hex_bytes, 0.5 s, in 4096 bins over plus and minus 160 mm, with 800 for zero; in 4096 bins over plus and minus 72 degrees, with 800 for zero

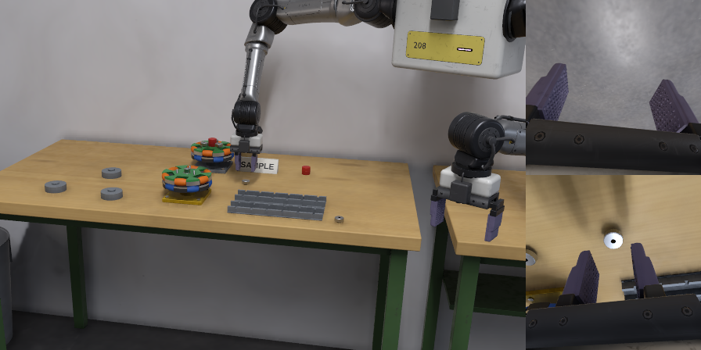R -40 582 1894, -1 100 0, 99 1 -17, 39. L 385 435 1071, 0 100 0, 76 0 -64, 94. Base. Camera 645, 1 31 95, 100 -2 0

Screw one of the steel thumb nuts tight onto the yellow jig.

8007FE9E0800800800955800800800800800800000800800800
